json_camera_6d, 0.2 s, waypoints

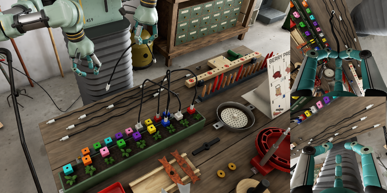R -220 -105 842, 10 66 74, -90 -25 35, 37, tips 0 -26 147, 23 13 146, -23 13 146. L -16 -219 865, -17 77 61, -58 -58 57, 4, tips 0 9 133, 9 -5 133, -9 -5 133. Base. Camera 802, 0 -72 -70
{"right": {"position": [-0.220, -0.105, 0.842], "rotation": [-0.414, 0.708, -0.572, -0.904, -0.249, 0.347], "gripper": 0.037, "thumb": [0.000, -0.026, 0.147], "index": [0.023, 0.013, 0.146], "middle": [-0.023, 0.013, 0.146]}, "left": {"position": [-0.016, -0.219, 0.865], "rotation": [-0.796, 0.253, -0.550, -0.580, -0.580, 0.572], "gripper": 0.004, "thumb": [0.000, 0.009, 0.133], "index": [0.009, -0.005, 0.133], "middle": [-0.009, -0.005, 0.133]}, "base": [0.000, 0.000, 0.000]}

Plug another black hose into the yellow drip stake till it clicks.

{"right": {"position": [-0.220, -0.104, 0.842], "rotation": [-0.414, 0.709, -0.571, -0.904, -0.248, 0.348], "gripper": 0.037, "thumb": [0.000, -0.026, 0.146], "index": [0.023, 0.013, 0.146], "middle": [-0.022, 0.014, 0.146]}, "left": {"position": [-0.017, -0.219, 0.865], "rotation": [-0.796, 0.253, -0.550, -0.579, -0.581, 0.572], "gripper": 0.000, "thumb": [0.000, 0.002, 0.128], "index": [-0.002, 0.001, 0.125], "middle": [0.001, 0.001, 0.125]}, "base": [0.000, 0.000, 0.000]}
